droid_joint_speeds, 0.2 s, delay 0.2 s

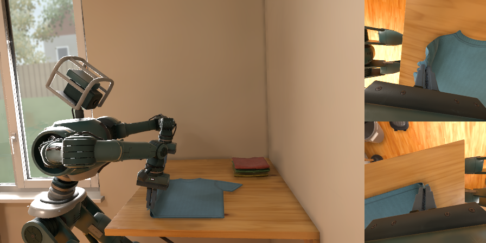R joints 104 47 -108 113 -75 84 -27, 379 -187 47, -19 0 -98, -98 1 19, 4. L joints 94 42 -86 116 106 -97 -14, 353 138 101, -19 -1 -98, 98 1 -19, 4. Torso joints 266. Base. Camera 662 -1118 451, -15 98 -11, 99 15 -6

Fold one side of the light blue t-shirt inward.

[-0.07, -0.16, 0.02, -0.35, 0.19, 0.18, -0.19, 0.94, -0.06, -0.23, 0.00, -0.70, 0.07, -0.20, -0.43, 0.95, 0.000, 0.000, 0.000, 0.00]
